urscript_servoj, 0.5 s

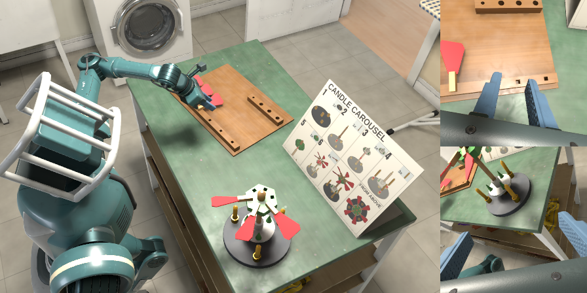R joints -29 53 67 126 -63 84 -11, 318 -363 215, 57 65 -50, 58 -75 -31, 110. L joints 68 82 -57 124 -113 74 46, 472 359 159, 62 3 -78, 6 -100 0, 32. Torso joints 338. Base. Camera 224 -644 1180, 17 61 -77, 96 -27 0
servoj([-0.5111, 0.9275, 1.1692, 2.2065, -1.0987, 1.4612, -0.1962]) # right
rq_move(0) # right
servoj([1.1930, 1.4249, -0.9876, 2.1649, -1.9712, 1.2965, 0.8093]) # left
rq_move(182) # left
set_torso([0.338])
set_base([0.000, 0.000, 0.0000])

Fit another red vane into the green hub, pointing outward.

servoj([1.0635, 1.5795, -1.0430, 2.0517, -2.0795, 1.1630, 0.9517]) # left
set_base([0.000, 0.000, 0.0001])
